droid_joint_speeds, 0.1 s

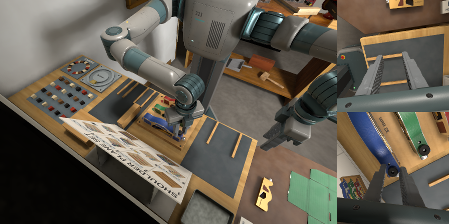R joints 88 1 -88 84 -92 92 33, 578 115 84, 0 0 -100, -77 64 0, 29. L joints 113 70 -104 118 -80 93 -44, 492 407 169, 0 0 -100, 100 -2 0, 40. Torso joints 716. Base. Camera 870 211 649, -51 -28 -81, -51 86 3

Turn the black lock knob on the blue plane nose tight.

[0.01, 0.00, -0.02, -0.02, 0.03, -0.02, -2.16, 0.78, 0.00, 0.00, 0.00, 0.00, 0.00, 0.00, 0.00, 0.69, 0.000, 0.000, 0.000, 0.00]
